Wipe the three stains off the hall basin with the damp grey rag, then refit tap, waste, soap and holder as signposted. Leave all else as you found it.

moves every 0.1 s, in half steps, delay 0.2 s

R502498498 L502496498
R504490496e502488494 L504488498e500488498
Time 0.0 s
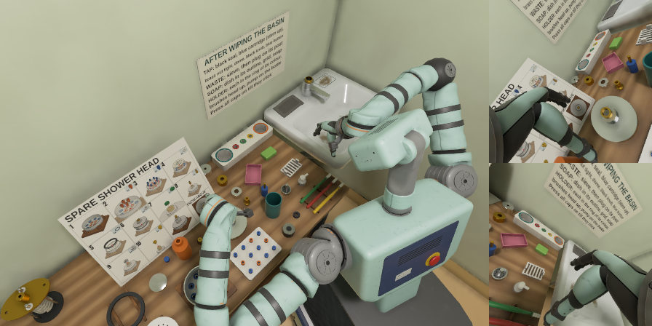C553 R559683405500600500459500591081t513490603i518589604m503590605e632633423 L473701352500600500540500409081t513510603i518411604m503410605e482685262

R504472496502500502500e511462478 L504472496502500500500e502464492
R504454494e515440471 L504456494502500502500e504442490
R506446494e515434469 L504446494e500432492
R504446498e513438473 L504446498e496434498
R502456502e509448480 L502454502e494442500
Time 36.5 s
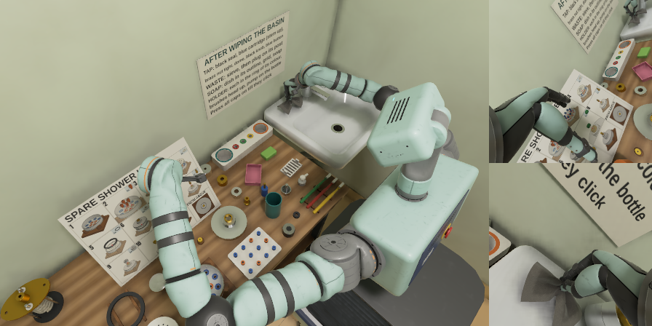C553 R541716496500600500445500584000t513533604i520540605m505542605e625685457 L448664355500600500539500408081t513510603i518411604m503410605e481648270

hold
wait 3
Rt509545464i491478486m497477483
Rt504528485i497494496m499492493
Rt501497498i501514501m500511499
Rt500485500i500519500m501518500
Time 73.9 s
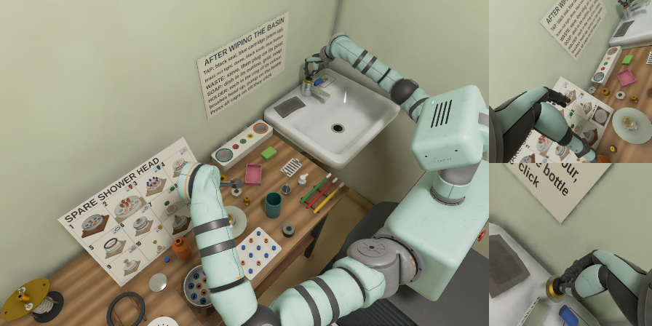C553 R564700517496600500431497573003t513532605i520546605m506547605e638676456 L468664351500600500540500408081t513510603i518411604m503410605e502649267

hold
R502486500t500498500i500501500m500502500
R502470498t500492500i500508500m500507500
R502464498t500487500i500513500m500513500
R504470496t500486500i500514500m500514500
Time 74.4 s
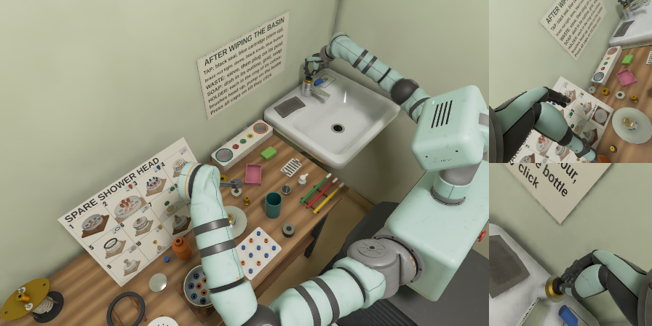C553 R564697517496600500431498573007t513530605i520549605m506549605e637674456 L467665351500600500540500408081t513510603i518411604m503410605e502649267

R504482496
hold
hold
hold
hold
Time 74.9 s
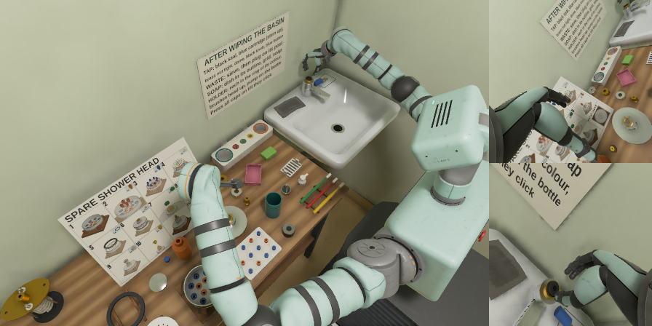C553 R564694517496600500431498573034t513516605i520562605m506563605e637673456 L468665351500600500540500408081t513510603i518411604m503410605e502649267

hold
hold
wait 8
R502498500500512500500
R502500500500526500500
R504500500500538498500
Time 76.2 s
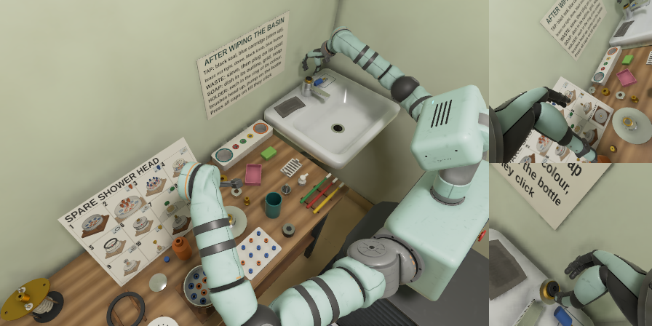C553 R564694517496600500432498574034t513516605i520563605m506563605e636673456 L468665351500600500540500408081t513510603i518411604m503410605e502649267

R504502502500548498500
R502502504498556498500
R502504504498560498500
R504504502500560498500
R504504502500560498500
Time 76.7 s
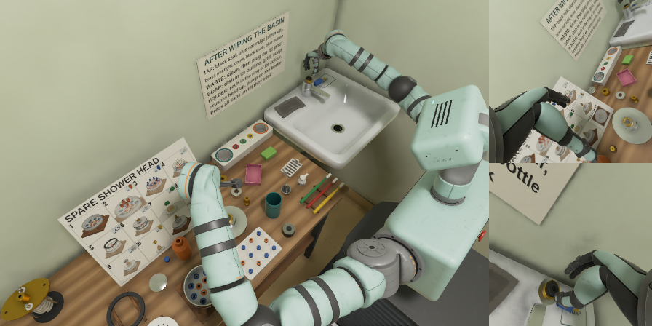C553 R564695518498600500470500595034t513516605i520563605m506563605e631671454 L468664351500600500540500408081t513510603i518411604m503410605e502649267

R504502502500558498500
R504502502500554498500
R504502502500544498500
R504502500500532498500
R504500496500520500500
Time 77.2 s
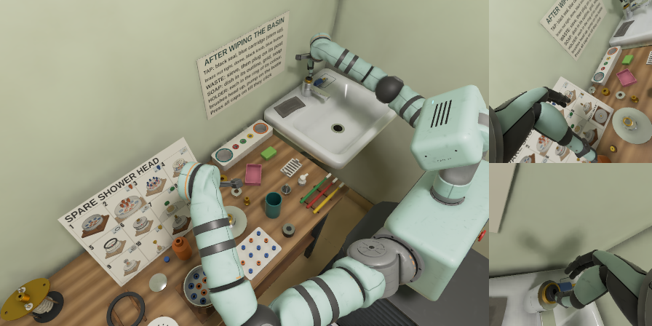C553 R564697520500600500523500597034t513516605i520563605m506563605e615666448 L468665351500600500540500408081t513510603i518411604m503410605e502649267

R506498496500512500500
R506498496500506500500
hold
hold
hold
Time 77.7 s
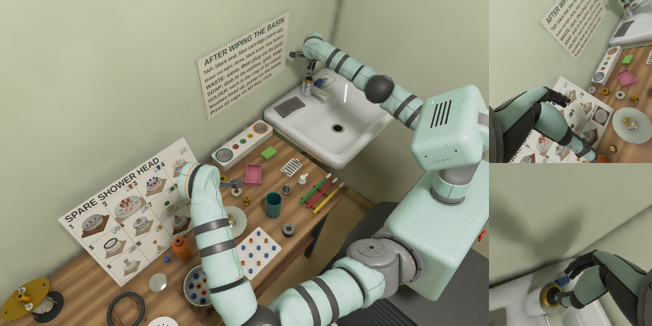C553 R564697520500600500537500593034t513516605i520563605m506563605e607661443 L467665351500600500540500408081t513510603i518411604m503410605e502649267

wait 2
R508502494
R510508492
R510510492
R508508494
R506504496
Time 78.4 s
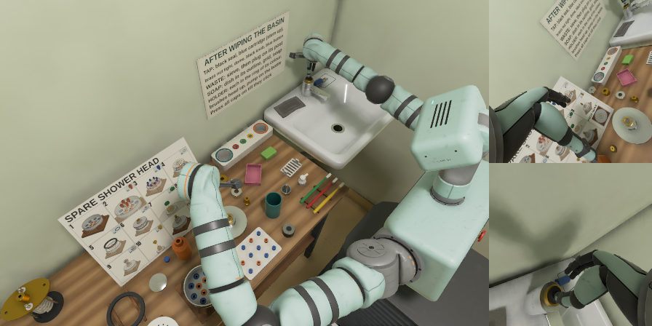C553 R565699520500600500537500593034t513516605i520563605m506563605e610664446 L467665351500600500540500408081t513510603i518411604m503410605e502649267

R506504494
hold
hold
R504502498
hold
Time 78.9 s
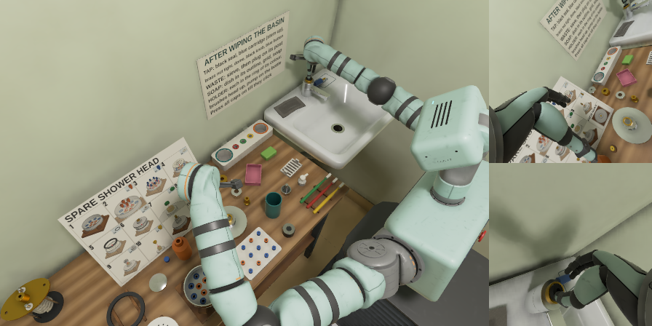C553 R565700520500600500537500593034t513516604i520563605m506563605e611665446 L467665351500600500540500408081t513510603i518411604m503410605e502649267

hold
R506504500
R506504502
R506504502
R508506502t500501500
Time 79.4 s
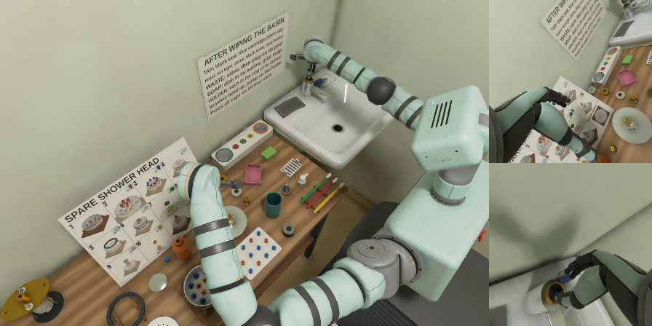C553 R565700520500600500537500593035t513515604i520563605m506563605e610664445 L468665351500600500540500408081t513510603i518411604m503410605e502649267

hold
Rt500503500
hold
Rt500504500
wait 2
R504502498t500505500
R502498496
R502492496t500505500
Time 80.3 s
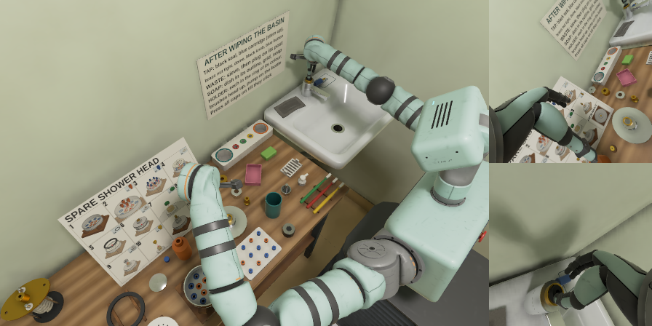C553 R565700520500600499537501593036t513514604i520563605m506563605e609664445 L467665351500600500540500408081t513510603i518411604m503410605e502649267

R504486496
R506488494
Rt500499500
R506496494t500498500
Rt500497500
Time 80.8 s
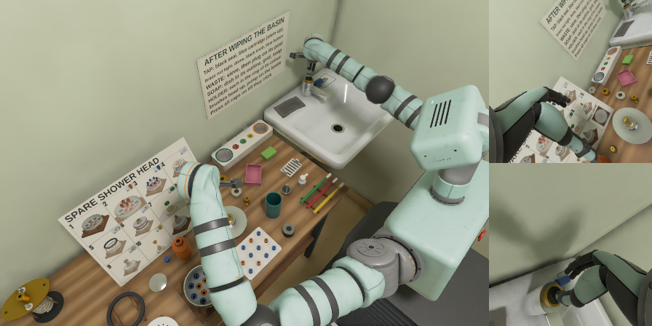C553 R565698520500600500537500593032t513519605i520563605m506563605e610663445 L467665351500600500540500408081t513510603i518411604m503410605e502649267

hold
hold
hold
R506498494t500506500i500494500m500494500
R506498492t500512500i500489500m500489500
R504500490t500512500i500488500m500488500
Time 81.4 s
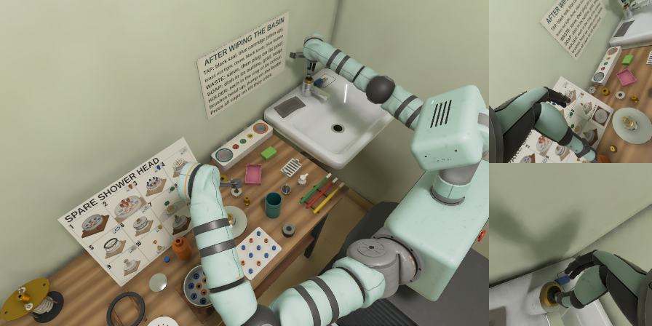C553 R565698520500600500537500593033t512517605i520561605m506562605e609663445 L467665351500600500540500408081t513510603i518411604m503410605e502649267

R504500490t501505499i500497499m500498499
R504498490t502516494i499491497m499492496
R505498488t500503500i500497500m500496500
R505500488t501509497i499495499m500494499
R504500490t502518491i498491496m500491496
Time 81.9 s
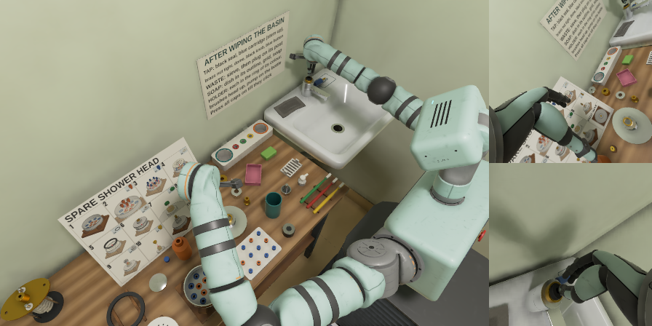C553 R564698518500600500537500593002t514534602i520548604m505549603e612666446 L467665351500600500540500408081t513510603i518411604m503410605e502649267

R502498490t499496502i500501501m500501501
R502498490t500505498i500497499m500497499
Rt499491504i501503502m500504503
R504498494i501502501
R504498494
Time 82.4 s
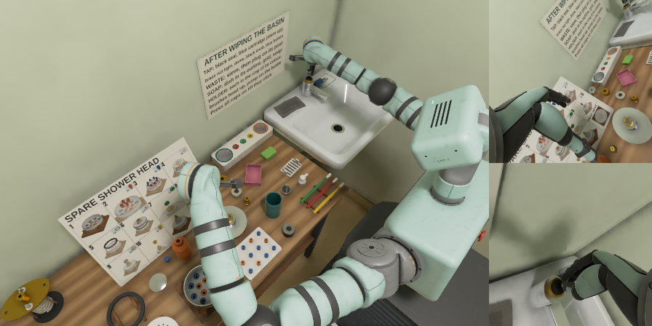C553 R564699517500600500537500593000t513537602i519546604m505545603e613667447 L467665351500600500540500408081t513510603i518411604m503410605e502649267

hold
hold
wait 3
Re498492498
R506498494
hold
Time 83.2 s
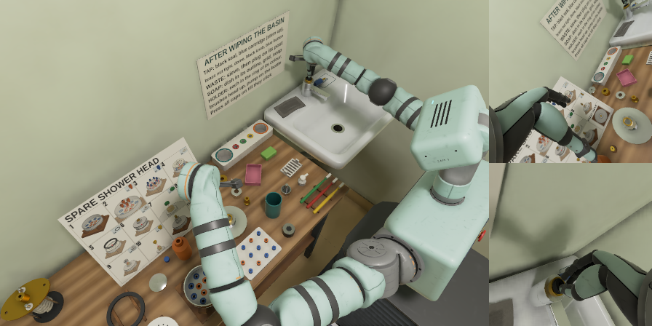C553 R564699516500600500537500593006t512530605i520549605m505549605e614667447 L467665351500600500540500408081t513510603i518411604m503410605e502649267

R506498496
hold
hold
R502500498
R500500500
R502502500
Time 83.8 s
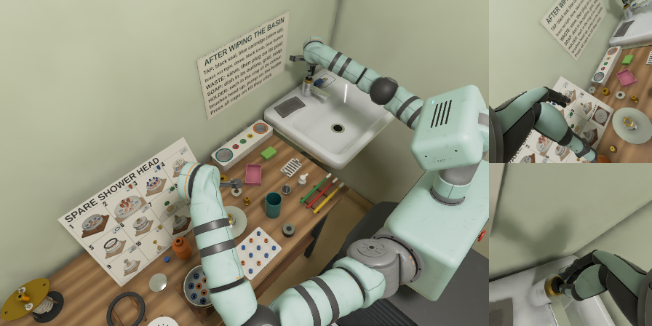C553 R564699516500600500537500593006t512530605i520549605m505549605e614667448 L467665351500600500540500408081t513510603i518411604m503410605e502649267

R504502498
R504504496
R504506496
R504508498
R506510500
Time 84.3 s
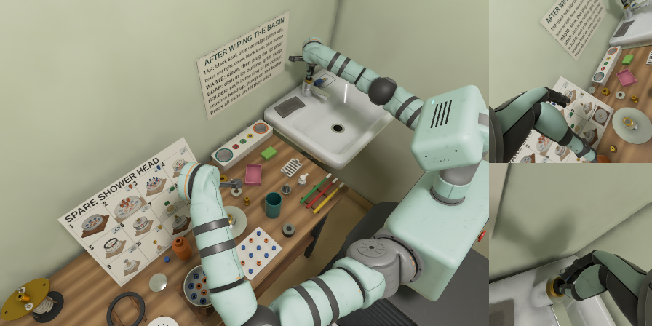C553 R563700517500600500537500593005t512531604i520549605m505549605e613667447 L468664351500600500540500408081t513510603i518411604m503410605e502649267

R506512500
R506514500t501498501
hold
Rt500497501
Rt500496501
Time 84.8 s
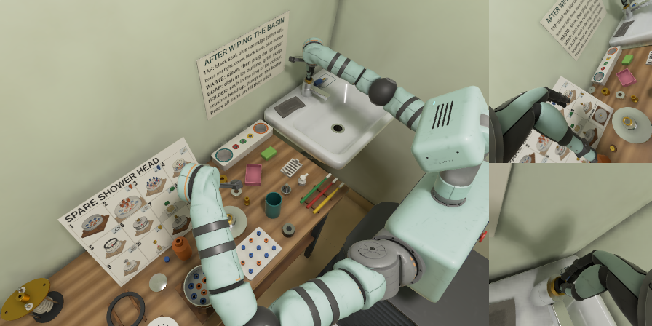C553 R563700516500600500537500593004t513532604i520549605m505549605e613667447 L468665350500600500540500408081t513510603i518411604m503410605e502649267

hold
Rt500495501
hold
Rt500495501
Rt500494502
R504514502
hold
R506518502
R506520504t500494502
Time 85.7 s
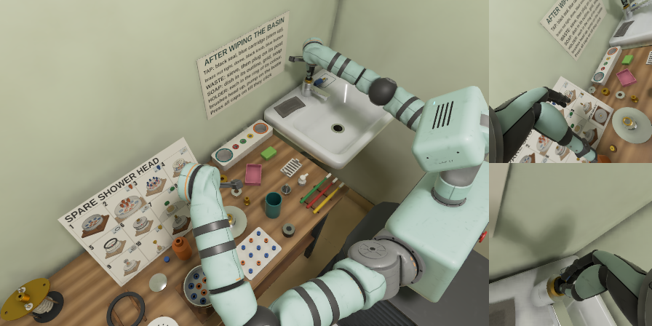C553 R563700516500600500537500593005t513531604i520549605m505549605e612666447 L468665351500600500540500408081t513510603i518411604m503410605e502649267

R506522504
R506524504t500494502
R504512502t501497500
hold
Rt501499500
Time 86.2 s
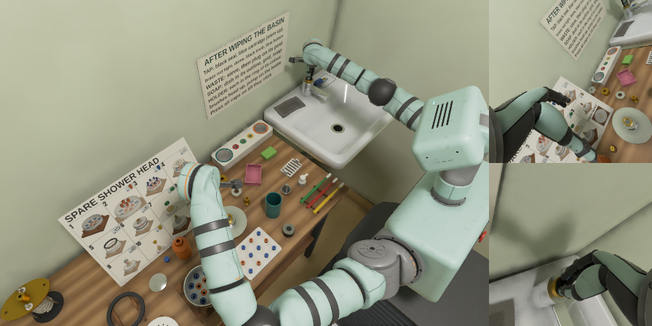C553 R564701517500600500537500593009t512527606i520548605m505548605e612667447 L468664351500600500540500408081t513510603i518411604m503410605e502649267

R504512500t501500500
Rt502501500
hold
Rt502502500
Rt502503500
hold
R504510500t502500499i500503500m500504500
R504502500t502494499i500509500m500510500
R506492498t503486499i500514500m500518500
R504478496t502482499i501514500m500519499
R506464494t500489500i500509500m500509500
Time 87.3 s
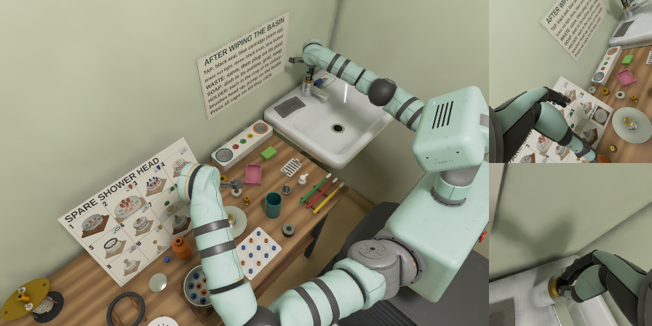C553 R564701517500600500537500593017t513525604i520554605m505555605e613667447 L467665351500600500540500408081t513510603i518411604m503410605e502649267

R506456494t498497500m500501500
R506456494
R504472496
R504486498
hold
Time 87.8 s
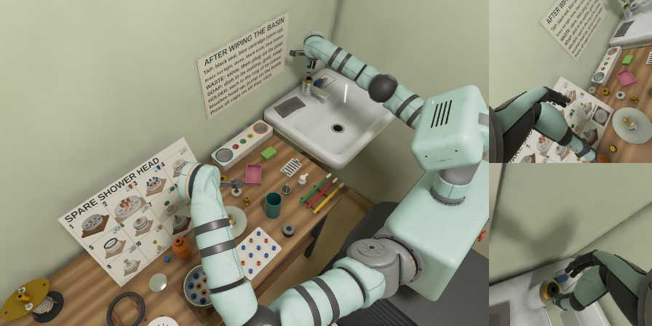C553 R564692517500600500537500593040t513513604i520565605m505566605e611661446 L468664351500600500540500408081t513510603i518411604m503410605e502648267

hold
hold
hold
hold
R506500494
hold
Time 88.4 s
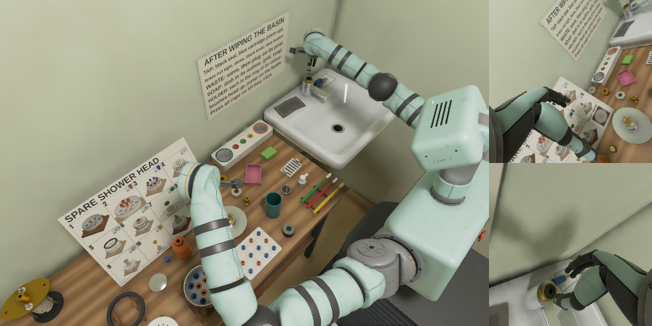C553 R564691517500600500537500593040t513513604i520565605m505566605e610661445 L468664351500600500540500408081t513510603i518411604m503410605e502648267

hold
hold
R510500500502492504500
R516504505504482506500
R523508513506470510500
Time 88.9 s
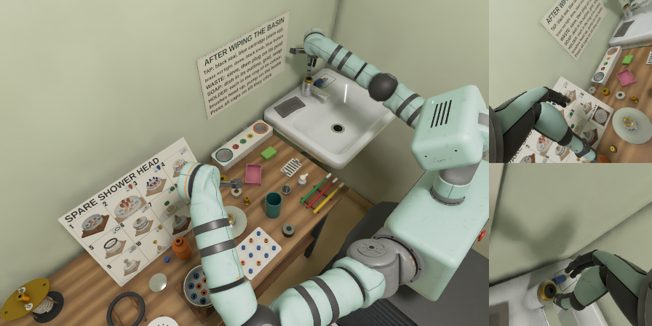C553 R564691517499600500535500594040t513513604i520565605m505565605e613663447 L467665351500600500540500408081t513510603i518411604m503410605e502648267

R527510519507460516500
R531512521509452520500
R533512523509448520500
R533512523509446520500e587524514
R533514525511446521500
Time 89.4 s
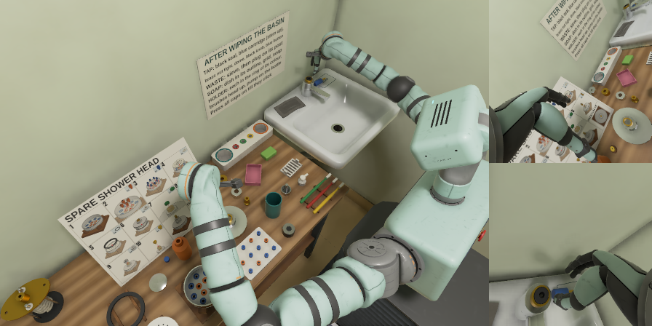C553 R570695523484599505497495600040t513513604i520565605m505565605e638673456 L468664351500600500540500408081t513510603i518411604m503410605e502649266

R533518527511446523500
R533522527509448522500
R531532525509452520500
R527542523509458518500
R519546517507470512500
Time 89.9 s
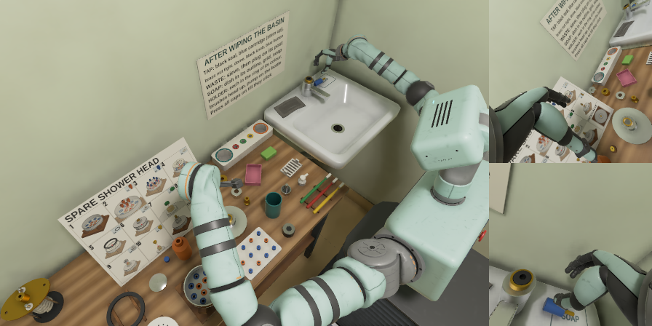C553 R578701530464593501452481586040t513513604i520565605m505565605e654681456 L468664351500600500540500408081t513510603i518411604m503410605e502649267

R512544509506482508500
R506534502
R502520498502498500500
R502508496
hold
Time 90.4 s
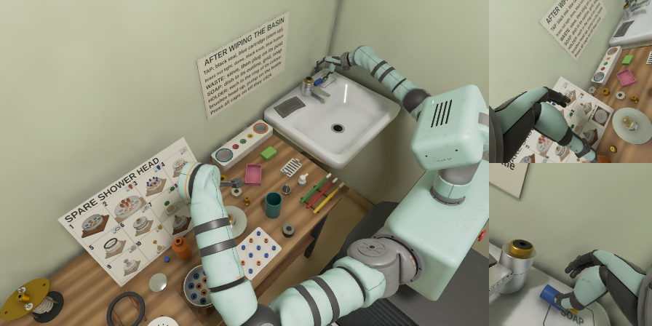C553 R580712533458591498441474576040t513513604i520565605m505565605e652687455 L468664351500600500540500408081t513510603i518411604m503410605e502649267

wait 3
R500496498
R498494498
R498494498
R500496498
hold
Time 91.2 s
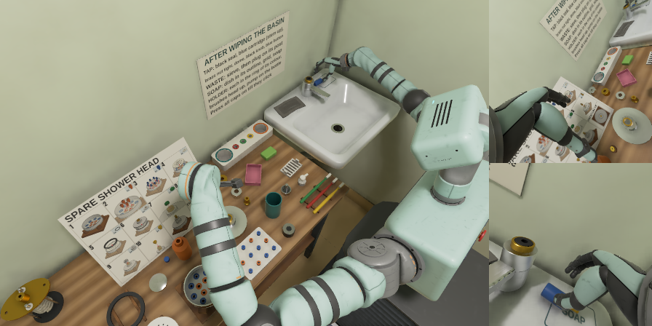C553 R580712533458591498440474576040t513513604i520565605m505565605e652687455 L468664351500600500540500408081t513510603i518411604m503410605e502649267

hold
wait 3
R500512498500502500500
R500526498500506500500
R500532498
R500530498
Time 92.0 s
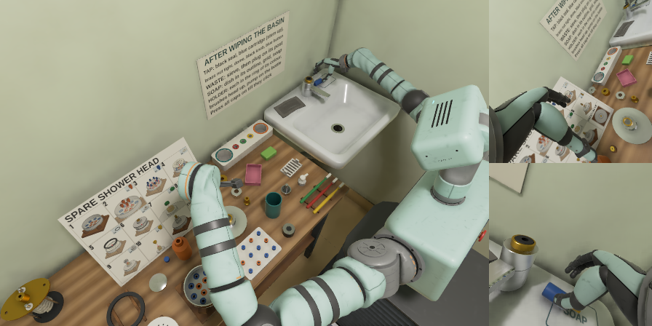C553 R579715533458591499442474577040t513513604i520565605m505565605e652688455 L468664351500600500540500408081t513510603i518411604m503410605e502649267

R502522496
R502514496
R502506498
L502498498
hold
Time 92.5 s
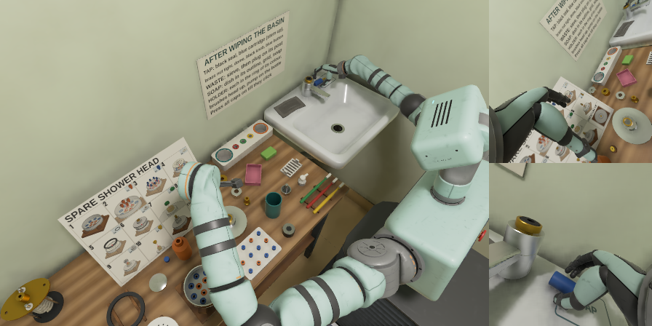C553 R579721533458591499442474577039t513514604i520565605m505565605e651691454 L468664351500600500540500408081t513510603i518411604m503410605e502649267

hold
Rt499503500i500497500m500498500
Rt499505500i500495500m500495500
Ri500495500
Rt500504500i500495500m500496500
Rt500503500i500495500m500496500
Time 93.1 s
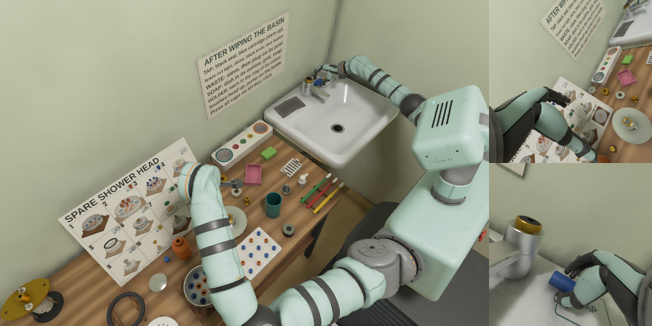C553 R579721533458591499442474578031t513518604i520561605m505562605e651691454 L468665351500600500540500408081t513510603i518411604m503410605e502649267

Rt500503500i500495500m500496500
Rt500503500i500495500m500496500
Rt500503500i500495500m500496500
Rt500499500i499500500m500496500
Rt500502500i499498499m500499500
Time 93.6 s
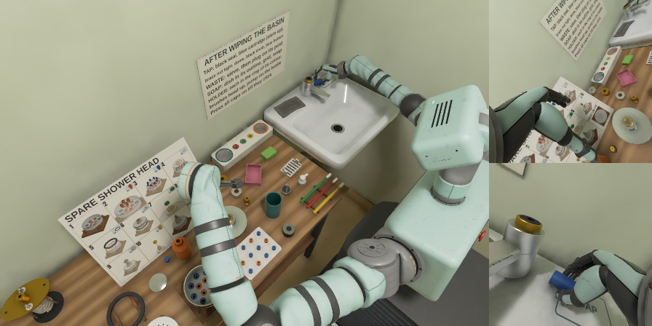C553 R579721533458591499442474577023t513520604i520555606m505556605e651691454 L468665351500600500540500408081t513510603i518411604m503410605e502649267

Rt500508499i499495499m500498499
Rt501514497i499492498m500496498
Rt501515496i499492498m500494498
Rt501516496i499491498m500493498
hold
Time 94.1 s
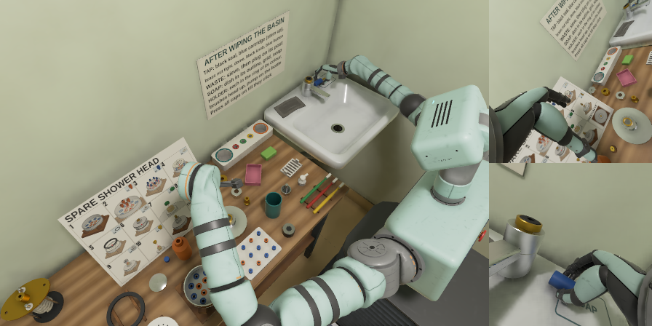C553 R579721533458591499442474577021t513522604i520554606m506555605e651691454 L468665351500600500540500408081t513510603i518411604m503410605e502649267

Ri499490497
Rm499493497
R502494496
R502476496
R502458498502498500500
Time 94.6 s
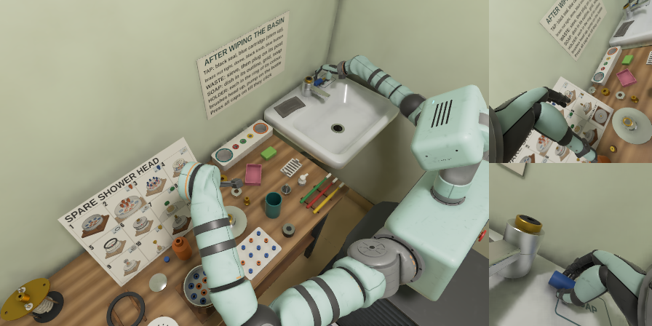C553 R579721533458591499442474577020t513522605i520554606m505555605e651691454 L468665351500600500540500408081t513510603i518411604m503410605e502649267

R502450496512494497500
R502452494524486491500
R502462492537478488500
R502472492545474484500
R502482490549472482500
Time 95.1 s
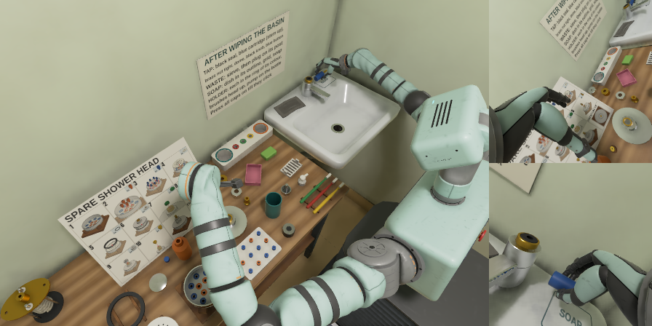C553 R579710533463592511433465566020t513521605i520553606m505555605e655688455 L468665351500600500540500408081t513510603i518411604m503410605e502649267

R504490490551470482500
R504494490551470482500
R502498490549470482500
R502502492549470482500
R504502492551470482500
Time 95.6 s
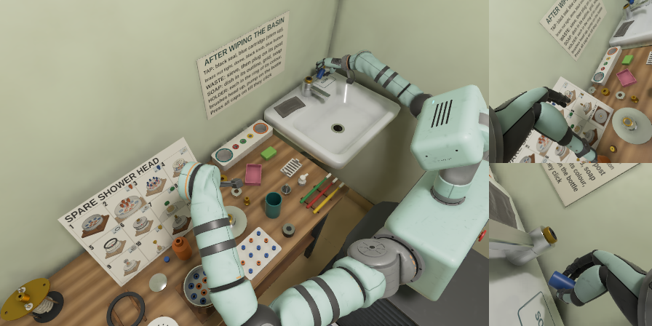C553 R580708532471584545413457524020t513521605i520553606m505555605e661692453 L468665351500600500540500408081t513510603i518411604m503410605e502649267

R504504490551470482500
R504504492551470482500
R506506492551470482500
R506510492551470482500
R506512494549472482500
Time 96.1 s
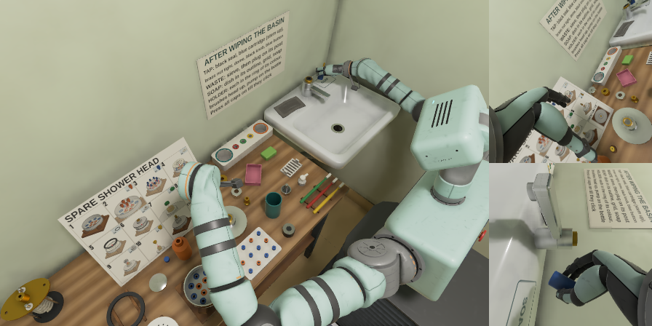C553 R581709531468563570406470484020t513521605i520553606m505555605e663697451 L468665351500600500540500408081t513510603i518411604m503410605e502649267

R506512496545474484500
R504512496537478488500
R504514496527484489500
R502514496516492493500
R502512498508496498500
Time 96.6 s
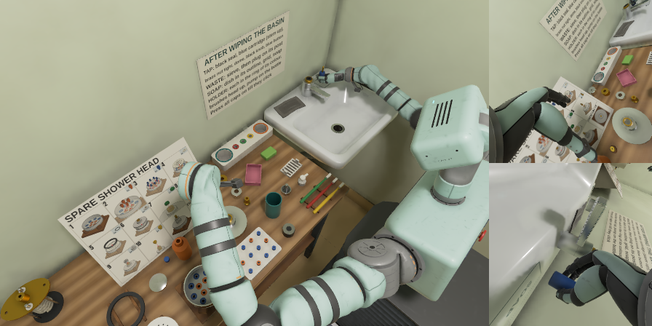C553 R582713530456537582412497453020t513521605i520553606m505555605e663704448 L468665351500600500540500408081t513510603i518411604m503410605e502649267

hold
R502498498
hold
hold
Rt503516495i499492497m500494498
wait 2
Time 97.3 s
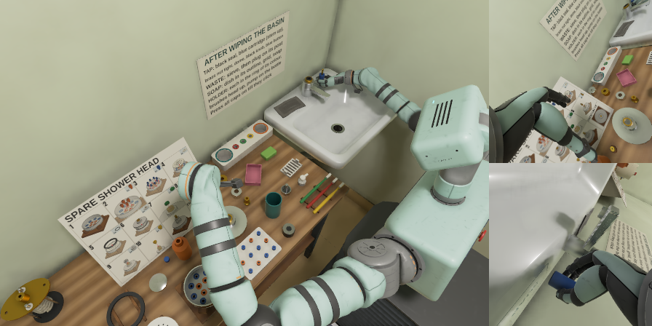C553 R582715530455534582412500452020t513521605i520553606m505555605e662706447 L468665351500600500540500408081t513510603i518411604m503410605e502649267

R502500498500500504500
R502504498500500508500
R504508498502500510500
R506508498502500510500
R506508498500500510500
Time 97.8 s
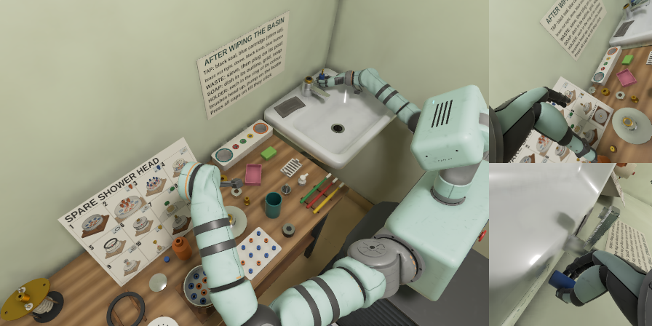C553 R582716530453532582412496452020t514522604i521554605m506555605e662708446 L468665351500600500540500408081t513510603i518411604m503410605e502649267

R504506498500500510500
R502504498500500508500
R502502498500500506500
R502500498
hold
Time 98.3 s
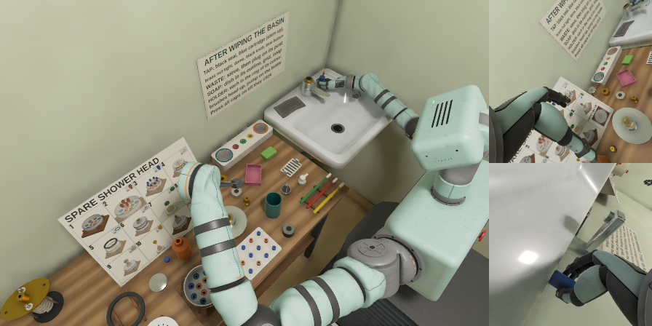C553 R582718530451528582413489452020t514522604i521554605m506555605e660711444 L468665351500600500540500408081t513510603i518411604m503410605e502649267

hold
Rt501508498i499495499m500497499
R502498498t501500500i500500501m500499500
Rt500499500i500501500m500501500
Rt500499500i500502500m500501500
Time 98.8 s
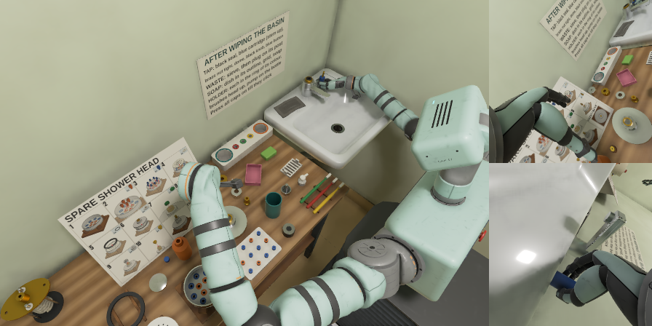C553 R582719530450528582413488452021t513522604i521554606m506556605e660712443 L468665351500600500540500408081t513510603i518411604m503410605e502649267

Rt501498500m500502500
Rt501497500i500503500m500503500
Rt500492500i500509499m500509499
Rt500494500m500507500
Ri499506500
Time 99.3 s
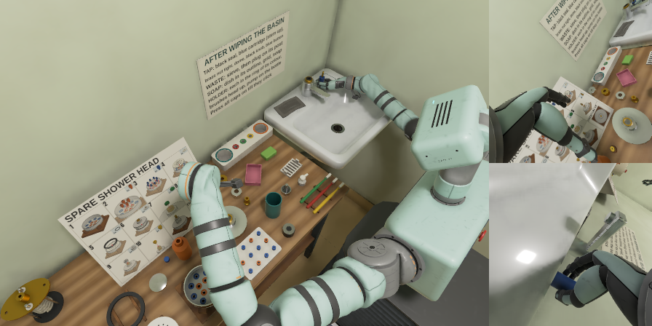C553 R582719530450528582413488452028t513518604i521558606m506559606e660712443 L468665351500600500540500408081t513510603i518411604m503410605e502649267

Rt500499500
hold
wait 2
R509476488t500495500i500505500m500505500
R515454479t500494500i500506500m500507500
R515442477494506502500
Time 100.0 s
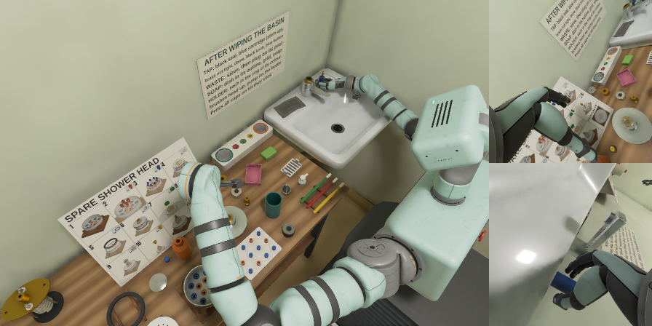C553 R583718530450528582413488452040t513513604i520565606m506565606e662712443 L468665351500600500540500408081t513510603i518411604m503410605e502649267

R511442478484516503500e552462512
R507448484472526507500e549444518
R502456490462536510500i500501500e533440521
R496462496457540512500e503464518
R494468502455542512500e471494513
